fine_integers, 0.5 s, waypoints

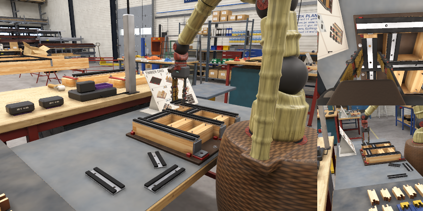R 610 -84 134, 1 1 -100, -97 -23 -1, 45. Base. Camera -300 708 436, 78 -56 -27, -58 -81 0
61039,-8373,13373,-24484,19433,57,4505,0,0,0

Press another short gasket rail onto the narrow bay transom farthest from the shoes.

60822,-9448,11468,-24548,19457,-25,3336,-24,73,0
